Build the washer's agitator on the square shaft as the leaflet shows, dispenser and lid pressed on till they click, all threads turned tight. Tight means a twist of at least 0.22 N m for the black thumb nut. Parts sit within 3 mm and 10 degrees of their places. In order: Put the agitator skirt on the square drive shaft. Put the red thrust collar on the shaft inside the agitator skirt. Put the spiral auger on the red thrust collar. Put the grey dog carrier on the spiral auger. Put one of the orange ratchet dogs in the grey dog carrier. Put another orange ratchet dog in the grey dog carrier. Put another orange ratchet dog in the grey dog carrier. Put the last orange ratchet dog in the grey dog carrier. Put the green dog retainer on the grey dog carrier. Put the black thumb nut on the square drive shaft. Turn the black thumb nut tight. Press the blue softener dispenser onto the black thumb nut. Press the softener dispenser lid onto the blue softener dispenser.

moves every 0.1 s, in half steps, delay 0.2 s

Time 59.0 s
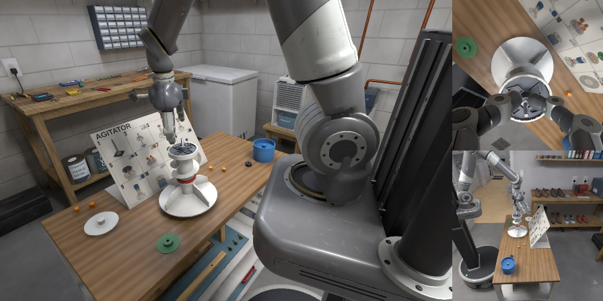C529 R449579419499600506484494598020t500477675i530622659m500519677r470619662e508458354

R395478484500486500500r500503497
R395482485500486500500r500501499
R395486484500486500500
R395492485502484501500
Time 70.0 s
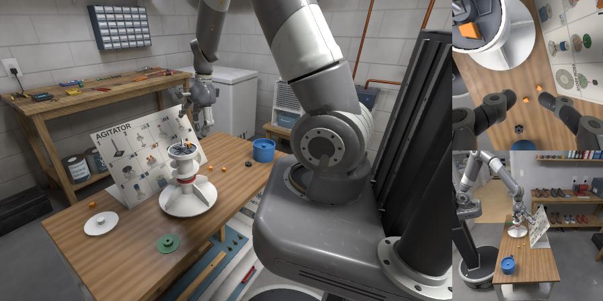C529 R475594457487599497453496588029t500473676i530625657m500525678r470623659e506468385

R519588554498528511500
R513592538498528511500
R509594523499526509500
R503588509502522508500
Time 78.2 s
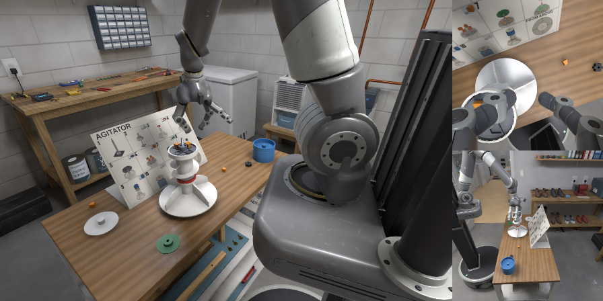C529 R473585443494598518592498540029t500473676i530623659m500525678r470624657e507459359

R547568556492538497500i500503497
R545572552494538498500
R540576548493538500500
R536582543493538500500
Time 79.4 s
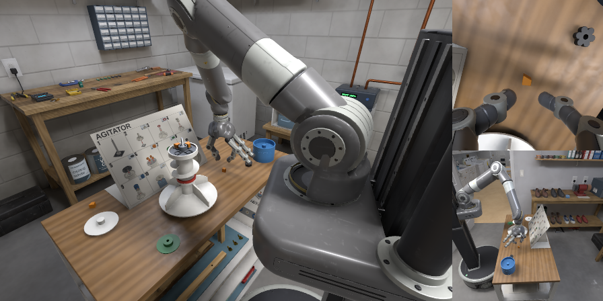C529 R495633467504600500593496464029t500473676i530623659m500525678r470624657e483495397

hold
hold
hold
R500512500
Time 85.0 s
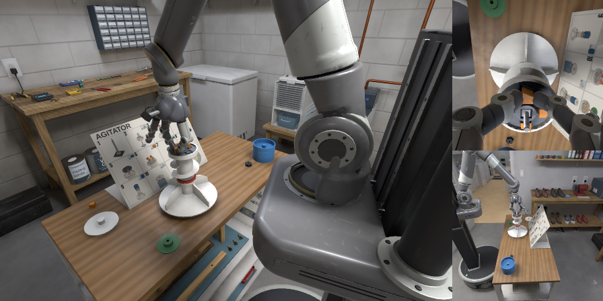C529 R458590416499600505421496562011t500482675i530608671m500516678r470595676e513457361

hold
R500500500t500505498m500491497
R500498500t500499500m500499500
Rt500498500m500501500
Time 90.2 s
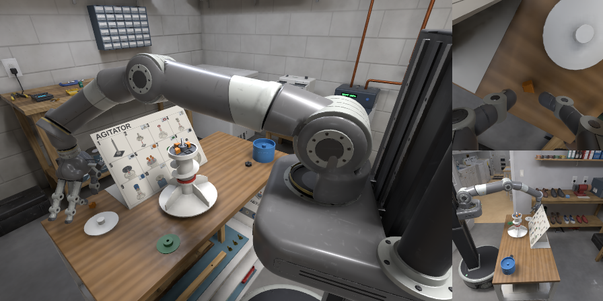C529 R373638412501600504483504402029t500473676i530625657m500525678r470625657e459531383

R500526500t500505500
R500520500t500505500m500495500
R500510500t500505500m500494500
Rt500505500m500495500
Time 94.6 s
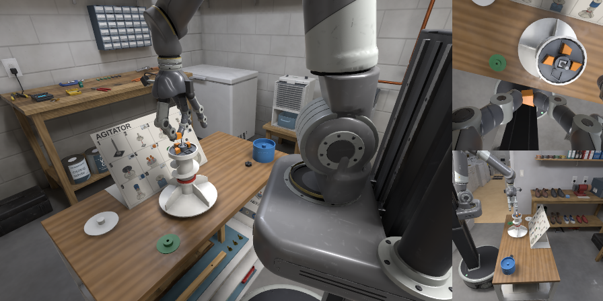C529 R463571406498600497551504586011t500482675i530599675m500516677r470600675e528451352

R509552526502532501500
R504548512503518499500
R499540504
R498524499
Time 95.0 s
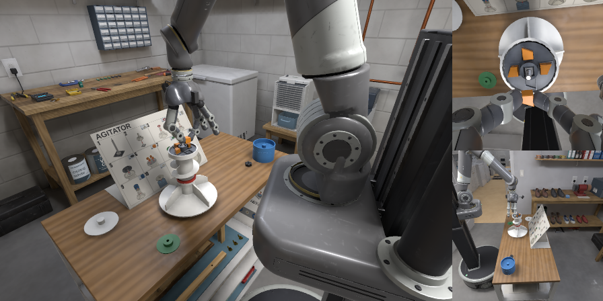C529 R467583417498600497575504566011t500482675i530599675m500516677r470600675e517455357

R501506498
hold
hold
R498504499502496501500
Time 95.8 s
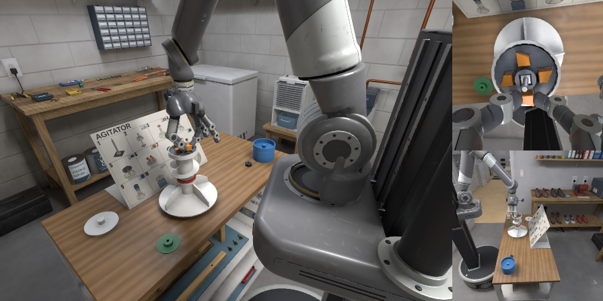C529 R467588417498600499574502568011t500482675i530599675m500516677r470600675e515455358

R500508500
R500506500
R500502500
hold
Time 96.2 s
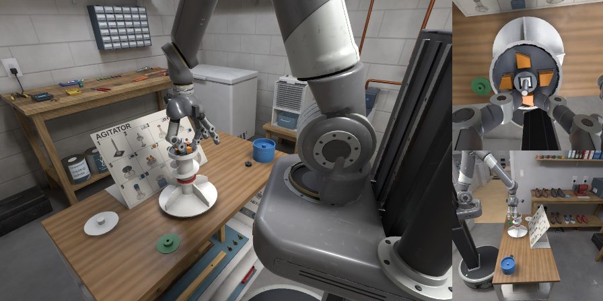C529 R467590417498600499573502568011t500482675i530599675m500516677r470600675e514456358

hold
Rt500507497m500487495r500499500
R500498500t500502499m500496498
Rt500499500m500501500r500501500
Rt500498500m500502500
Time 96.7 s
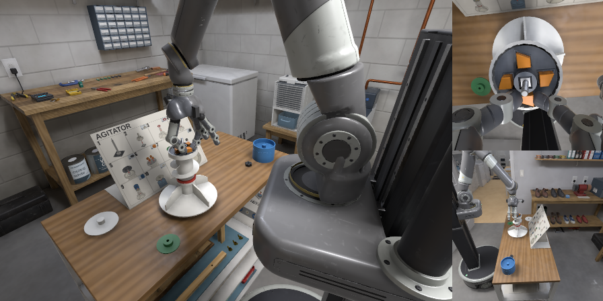C529 R467590417498600500573502568012t500481675i530599675m500516677r470599675e514456358

Rt500497500m500503500
Rt500496500m500503500
Ri500502499m500504500r500501499
R500496500t500497500i500513492r500510493
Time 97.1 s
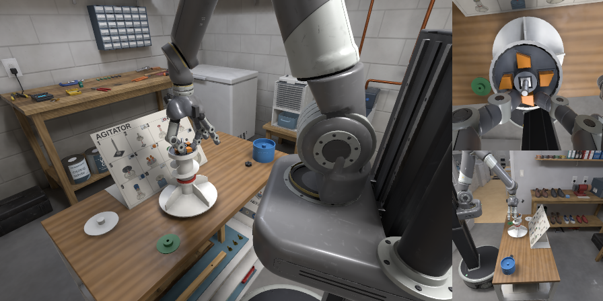C529 R467590417498600500573502568018t500478675i530599675m500520678r470601675e514456358

R500476500i500515491m500502500r500512492
R500454500i500514490r500515490
R500440500t500499500i500511492m500501500r500515489
R500438500t500499501r500511491
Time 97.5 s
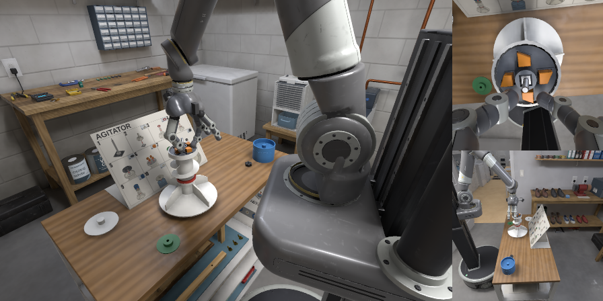C529 R467585417498600500573502568024t500476675i530614666m500523678r470612667e517454357

R500460500r500507494
R500486500i500505496
Ri500505496
Ri500505495
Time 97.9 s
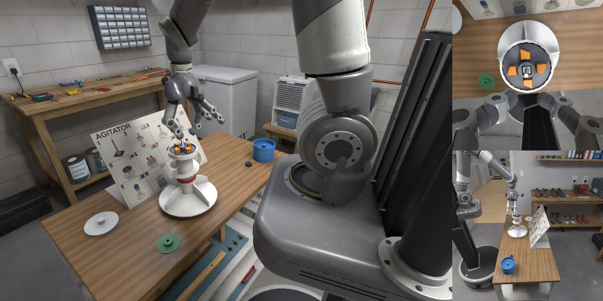C529 R467576417497600500573502568026t500474676i530619662m500523678r470623658e523453355

hold
Rt500492503i500504496m500508503
Rt500474506m500529506
Rt500451505m500548504
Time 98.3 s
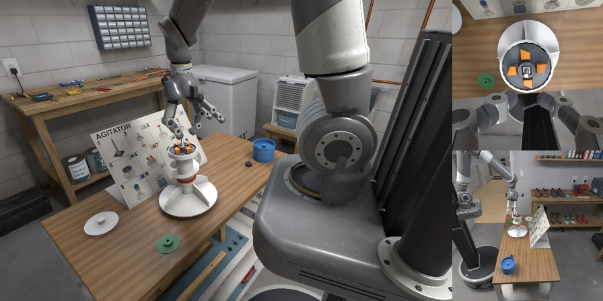C529 R467576417498600500573502568026t500474676i530621661m500523678r470624657e523453355

Rt500446498m500550498
Rt500457494i500505496m500539494
hold
Rt500488496i500502498
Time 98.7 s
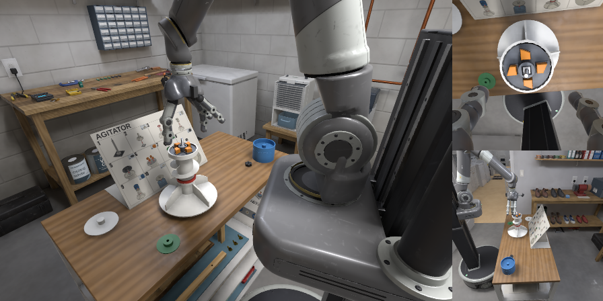C529 R467576417498600500573502568127t500425681i530622660m500575682r470624657e523453355

hold
hold
R500492500
R500484500t500502500m500497500
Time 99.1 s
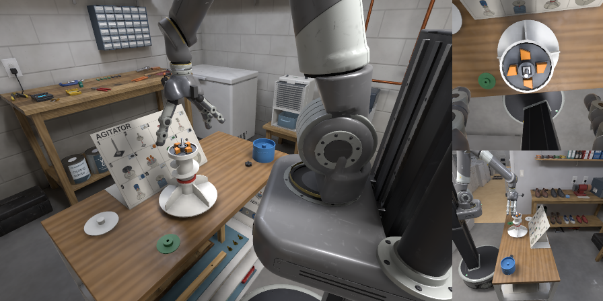C529 R467576417498600500573502568152t500408676i530625657m500590678r470624657e523453355

R501480496t500511500m500489500
R498482492t500511500m500489500
R495492487500502500500t500510499m500490499
R493502481500504500500t500508499m500490499
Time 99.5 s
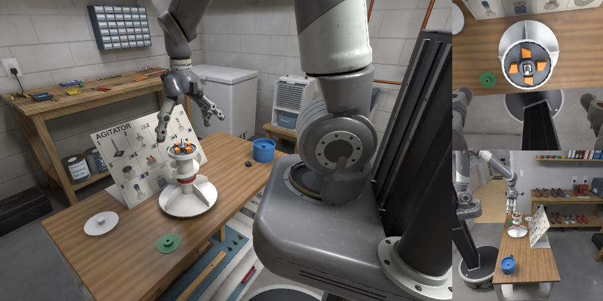C529 R466572416498600500573502568140t500417677i530625657m500580679r470624657e525452354

R492512473501504498500t500507499m500489499
R491520467501504498500t500506500m500488500
R490528464500506500500t500507500m500487500
R490532464500506500500t500508500m500487501
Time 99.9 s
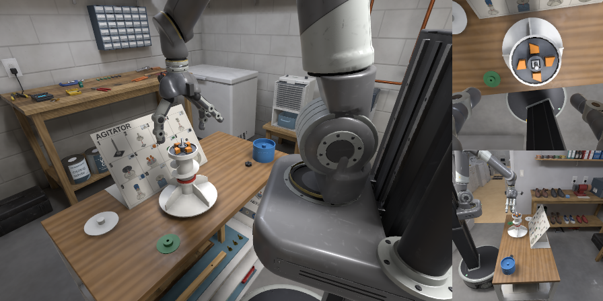C529 R465574411498600500575501566120t500425676i530625657m500568678r470624657e526452353

R491534467500508500500t500508499m500488500
R489532466500508500500t500509499m500488499
R491534467500506500500t500509500m500488494
R491536467500508500500t500509500m500488488
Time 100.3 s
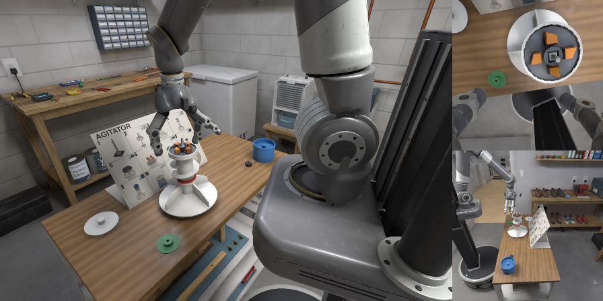C529 R462582403499600500579501561093t500435676i530625657m500551678r470624657e523452352

R492536468500508500500t500510500m500487484
R491536470500508500500t500510500m500490488
R491536470500508500500t500510499m500497494
R491538470501508498500t500512491m500498498e468510486
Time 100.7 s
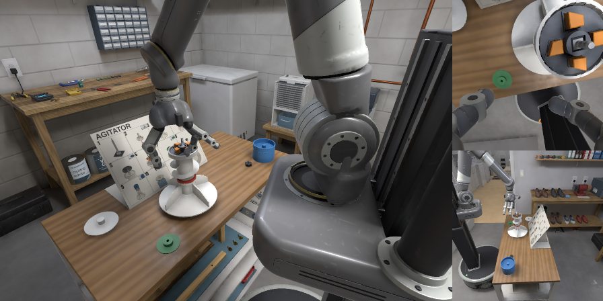C529 R460590396499600501583500556065t500445676i530625657m500533662r470624657e518454351

R491538470501508498500t500512487m500499500
R491538470500508500500t500512484
R492538473500510500500t500508494m500498500
R493538474500510500500t500500503i500496503m500494498r500497503
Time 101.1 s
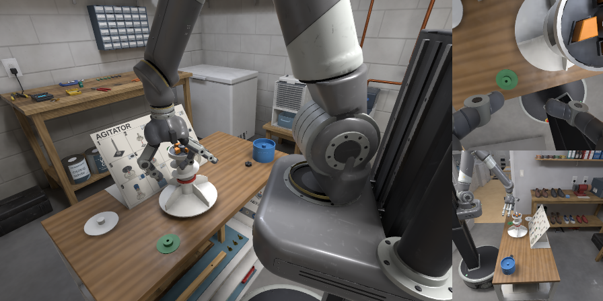C529 R458599389501600501586499551047t500461664i530625657m500532660r470624657e510456349

R492540473500508500500t500497502i500500499m500501500r500500499
R493540474500508500500t500501496i500501499
R492540476500510500500t500503495m500503501
R492540476500510500500t500500499m500498499r500503497
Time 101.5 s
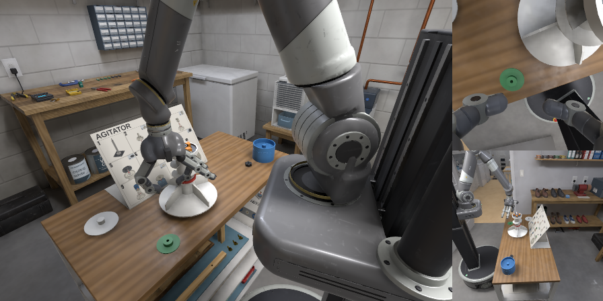C529 R456608383501600501590498544044t500463661i530623657m500531660r470621660e503460347

R492540476500508500500t500502501i500495504m500493498r500501499
R494542477500508500500t500499500i500500501m500499500r500505496
R495542479500508500500t500503497i500498502m500497499r500504497
R495542479500508500500t500502498i500503498m500504501r500505496
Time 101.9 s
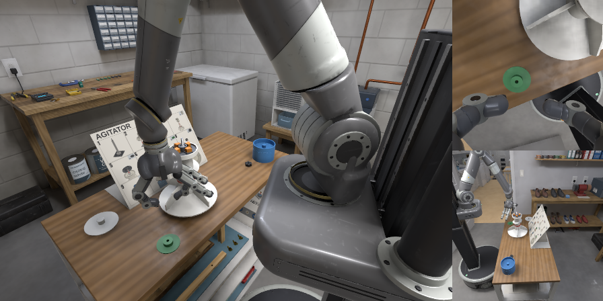C529 R455617377502600501593498537039t500465660i530622659m500527659r470619662e494464345

R493542481500508500500m500504501r500503497
R495542482500508500500r500502498
R496540485500508500500r500503497
R496536488500506500500
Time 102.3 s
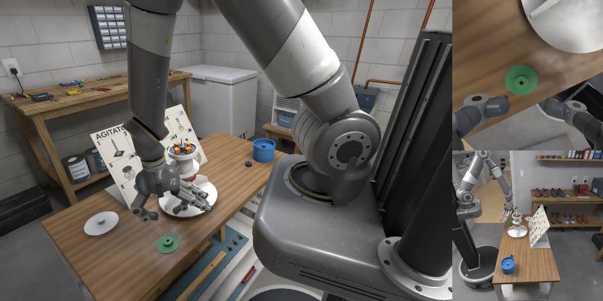C529 R453627373503600501595497531042t500466658i530625657m500531660r470622660e486470345

R498532492500506500500
R499530494500506500500
R499526494500506500500
R501522496500506500500
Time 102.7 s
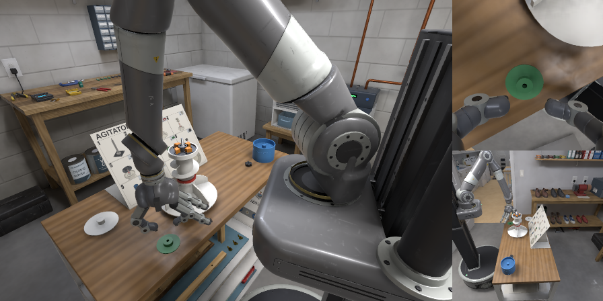C529 R453635371504600501596496526042t500466658i530625657m500531660r470622659e480475345

R498518499
R500516500500504500500
hold
hold
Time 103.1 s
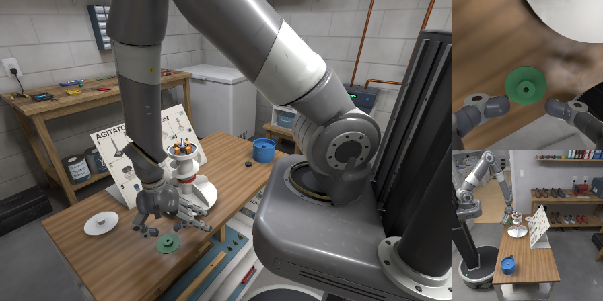C529 R453639371504600501597496523042t500466658i530625657m500531660r470622659e478478346

R500500500
hold
R500502500
R500510500
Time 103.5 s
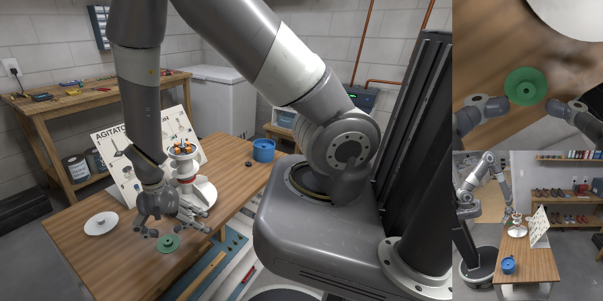C529 R452640370504600501597496522042t500466658i530625657m500531660r470622659e477479346

R502522501
R502532501
R500536500t500504500m500497500r500502498
R500534500t500506500m500495500
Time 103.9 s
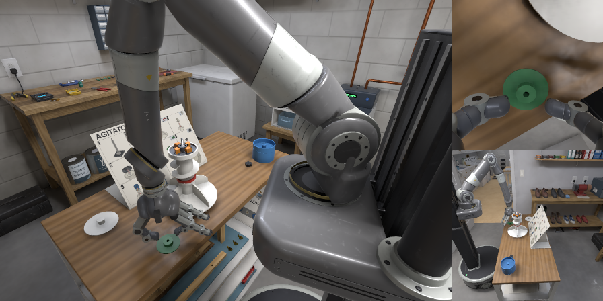C529 R453644371504600501597496522042t500466658i530625657m500531660r470622659e474482348

R500526500
R500514500t500504500m500495500r500503497
Rm500495500
Rt500502500m500495500
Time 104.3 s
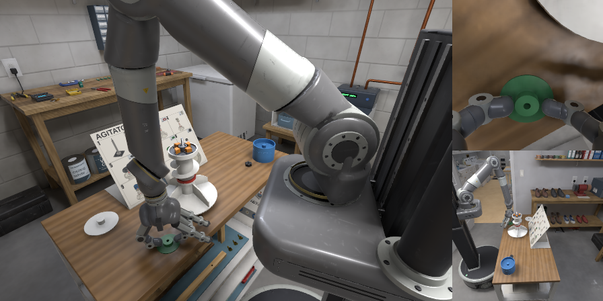C529 R452650371504600501597496522031t500472657i530625657m500526660r470621660e470486351

Rt500502500m500495500
Rt500503500m500501500
Rt500503501m500501500
Rt500500499i500499501m500496499
R500502500500500500500t500502498i500496504m500490496r500500499
Rt500504497i500492507m500486494r500496503
R500498500t500505498i500491507m500489495r500493505
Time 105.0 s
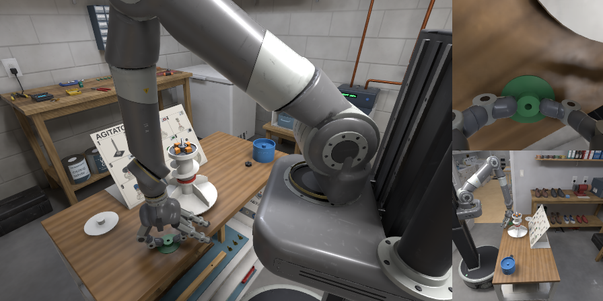C529 R453650370504600501597496522025t500475657i530625657m500524660r470621661e471486351

R500480500t500506498i500492507m500489495r500495504
R502456501t500507498i500492506m500489496r500497502
R501432506i500492505
R502416511i500492505r500499501e556442475
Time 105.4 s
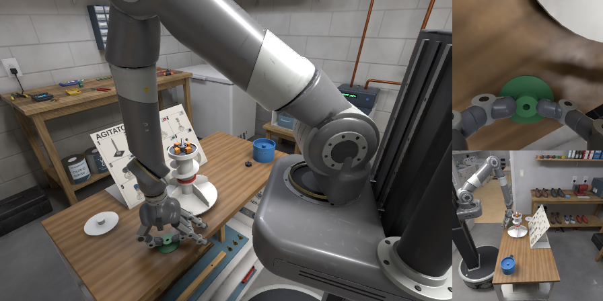C529 R453648371504600501597496522023t500474657i530615665m500520659r470610669e472485350

R504408519i500494504m500489495r500497502
R504406527i500493504r500496502
R505406532
R508408539i500497501r500498501
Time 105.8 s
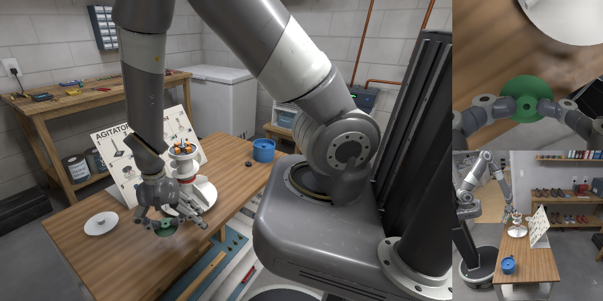C529 R453628374503600501597497522022t500475657i530606671m500520660r470607671e487469344

R509412544i500497501r500495502
R508414549i500496501r500495503
R509418554i500495502r500495502
R509420559i500496502r500496502
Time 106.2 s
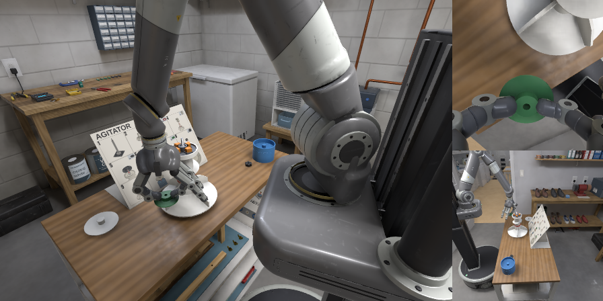C529 R455610381503600501597497522022t500475657i530600674m500520660r470603672e499462344

R510422564
R510426567r500496501
R511430573
R512436575
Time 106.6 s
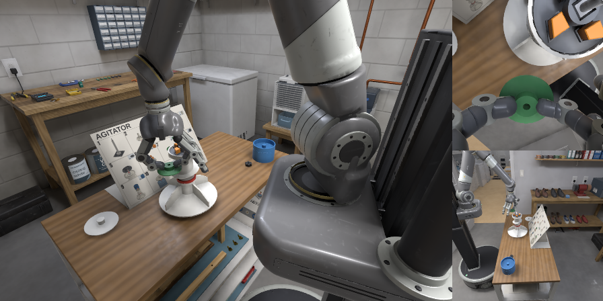C529 R457590396503600501597497522022t500475657i530595676m500520660r470597675e513455347

R512450575
R511464573
R510488560
R509508544
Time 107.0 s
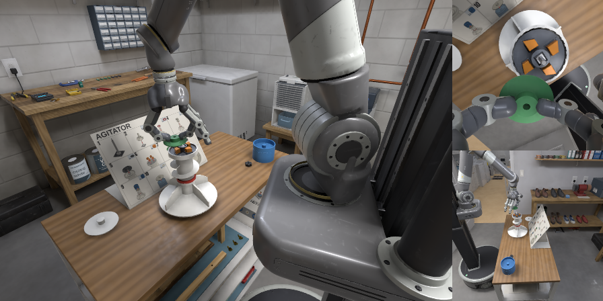C529 R460577412503600501597497522022t500475657i530594677m500520660r470594676e514455351

R504524527
R503530514
R501520506
hold
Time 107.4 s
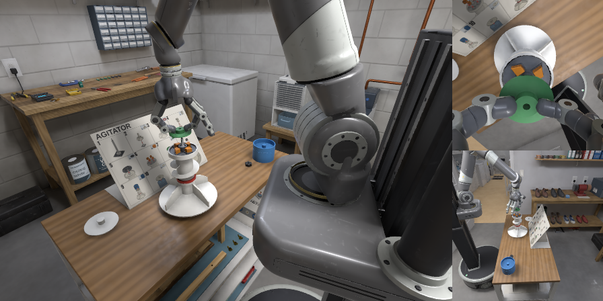C529 R462579420504600500597496522022t500475657i530594677m500520660r470594676e510457354

hold
R500500500
hold
R500502500
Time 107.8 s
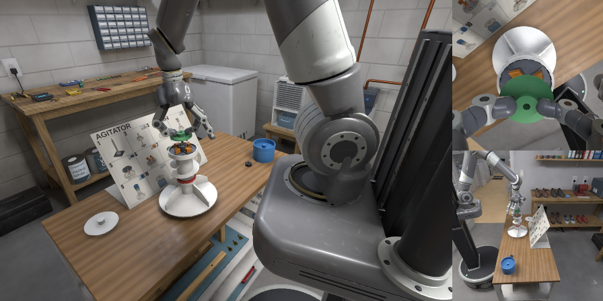C529 R462581421504600501597496522022t500475657i530594677m500520660r470594676e508458354

R503504499501500503500
R503506499499500504500
R502510501
R499512502
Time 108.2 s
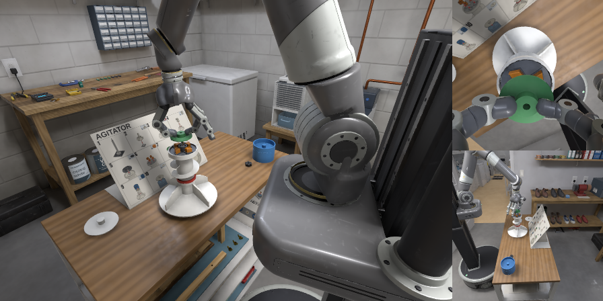C529 R462582421502600501597497522022t500475657i530594677m500520660r470594676e509457355

R498512499
R500508500
R500504500
hold
